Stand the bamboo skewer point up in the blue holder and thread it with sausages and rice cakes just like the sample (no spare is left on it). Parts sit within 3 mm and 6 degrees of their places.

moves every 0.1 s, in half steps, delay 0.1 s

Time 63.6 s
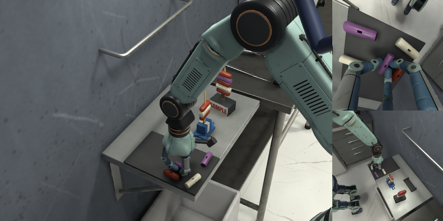C540 R501722446500600500437500423016t500479646i511507645m489507645e542587417

R504462506500506500500t500505498m500495499
R511442520500520500500
R520428538501536498500
R527422547501546498500
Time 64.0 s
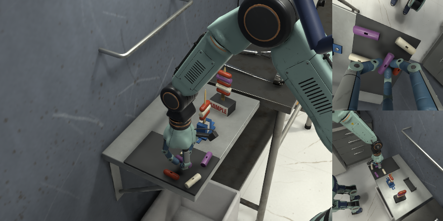C540 R503712449500600500429500430016t500479646i512507645m489507645e548581415

R529420553501550498500
R532418556501552498500
R532422556501552498500
R532424556501554498500
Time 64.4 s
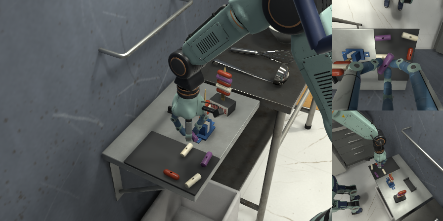C540 R510694461500600500407500462016t500479646i512507645m489507645e558575413

R533426559501554498500
R534428561501556498500i502497500m500496499
R536434567501558498500
R540450571499560497500
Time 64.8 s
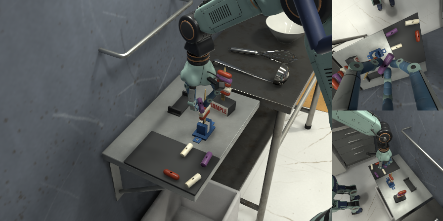C540 R517678474501600500400501504016t500479646i512507645m489507645e563573414

R540470571501558498500
R537494568501550498500
R532516556501540498500
R523520541501528498500
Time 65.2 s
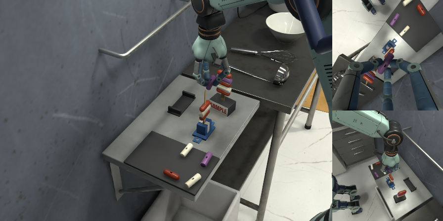C540 R525672487502600499408502540016t500479646i512507645m489507645e565575419

R513514524502516501500
R507506510
hold
hold
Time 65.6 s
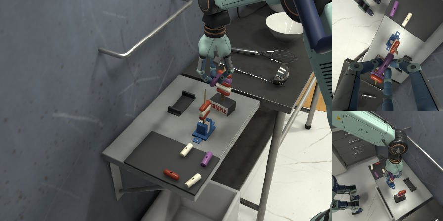C540 R529676494501600499415502553016t500479646i512507645m489507645e565577423

hold
hold
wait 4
R490500498498500499500
R481502494
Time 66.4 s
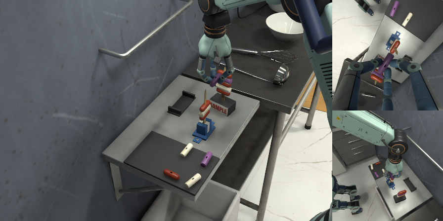C540 R529676494501600499415501553016t500479646i512507645m489507645e565577423

R476504491
R474506490499502502500
R478508490497502501500
R484508493
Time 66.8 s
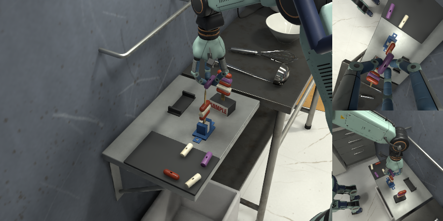C540 R524676492501600498416502554016t500479646i512507645m489507645e563578424

R488508497
R495508498
R498510499
R500512500
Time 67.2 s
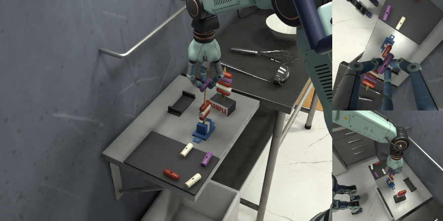C540 R521678491501600497416503554016t500479646i512507645m489507645e561580424

R500512500
R500510500
hold
hold
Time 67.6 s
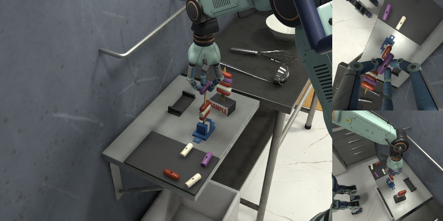C540 R521681491501600497416503554016t500479646i512507645m489507645e561580425

R500500500
hold
R500502500
R500516500
R500532500
R500544500
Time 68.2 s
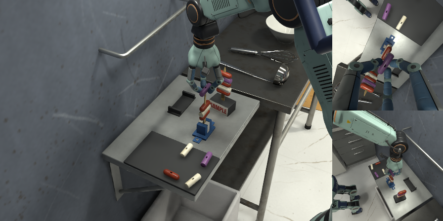C540 R521685491501600497416503554016t500479646i512507645m489507645e560581426

R498550499
R498540499
R500524500m500497500
R500512500t500501500i500499500m500499500
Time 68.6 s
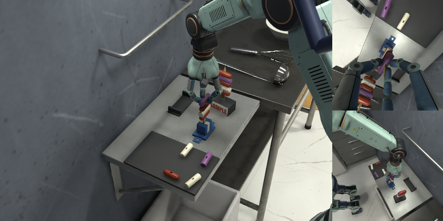C540 R521693491502600497416503554016t500479646i512507645m489507645e558584429

Rt500499500i501501500m499501500
Rt500497500i503502500m497501500
Rt500495500i505503500m495502500
Rt500493500i511506501m488506501
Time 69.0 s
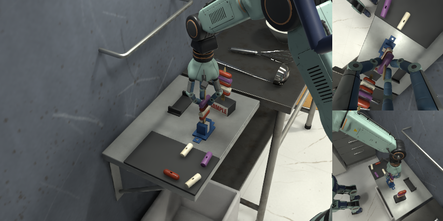C540 R521694491501600497416503554020t500476646i513508645m488508645e558584429

Rt500495500i509505501
Rt500499500
Rt500502500
hold
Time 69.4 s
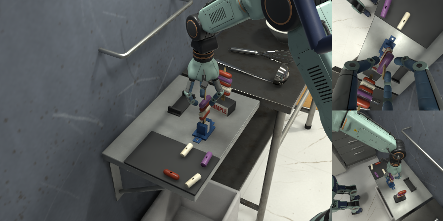C540 R521693491501600497416503554038t500472646i523513646m477513646e558584429

hold
hold
R500476500
R500450500
R497428492500492500500
